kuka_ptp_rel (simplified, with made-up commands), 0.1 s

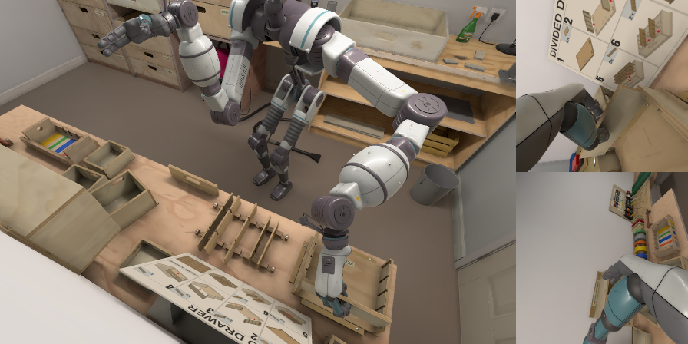R joints 70 -21 -4 132 -11 -91 96, 730 -38 539, 72 69 8, 67 -67 -32, 119, tips 21 -14 152, 30 130 154, 6 130 155. L joints 92 81 -72 86 36 -62 29, 698 819 123, -16 56 -81, -95 -32 -3, 5, tips 22 -45 153, 31 -70 154, 5 -71 154. Torso joints 419. Base. Camera 983 756 849, -46 -44 -77, -71 70 3

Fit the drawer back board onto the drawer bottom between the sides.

R: PTP_REL {A1 0.01, A2 0.00, A3 0.00, A4 0.06, A5 0.00, A6 -0.05, A7 -0.01}
L: PTP_REL {A1 -0.67, A2 -0.14, A3 -0.16, A4 -0.15, A5 -0.47, A6 0.53, A7 0.76}
L: GRIP(0.0)
